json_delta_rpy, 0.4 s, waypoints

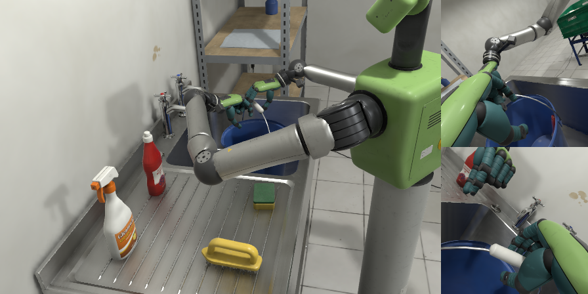R 629 25 999, 16 41 -90, 39 81 43, 31, tips 15 17 124, 22 64 125, 4 62 125, -13 65 121, -28 69 110. L 538 146 1034, -10 -43 -90, -5 90 -43, 27, tips 14 -17 125, 16 -76 125, 6 -43 74, -10 -40 66, -22 -40 60. Camera -525 956 1763, 71 -46 -53, -59 -81 -7

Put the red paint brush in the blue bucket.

{"right": {"position": {"x": -9.1, "y": -22.8, "z": 36.5}, "grip": 0.73, "thumb": {"thumb_x": -0.1, "thumb_y": -15.7, "thumb_z": 0.0}, "index": {"index_x": 0.0, "index_y": 22.6, "index_z": -0.1}, "middle": {"middle_x": 0.0, "middle_y": 24.9, "middle_z": 0.3}, "ring": {"ring_x": 0.0, "ring_y": 21.9, "ring_z": 0.3}, "little": {"little_x": 0.0, "little_y": 19.9, "little_z": -0.9}}, "left": {"position": {"x": -0.1, "y": 0.0, "z": -0.1}, "grip": 0.29, "thumb": {"thumb_x": 0.0, "thumb_y": -0.1, "thumb_z": 0.0}, "index": {"index_x": 0.1, "index_y": -0.7, "index_z": 0.0}, "middle": {"middle_x": 0.0, "middle_y": -0.3, "middle_z": -0.2}, "ring": {"ring_x": 0.0, "ring_y": -0.1, "ring_z": -0.7}, "little": {"little_x": 0.2, "little_y": 0.0, "little_z": 0.1}}}
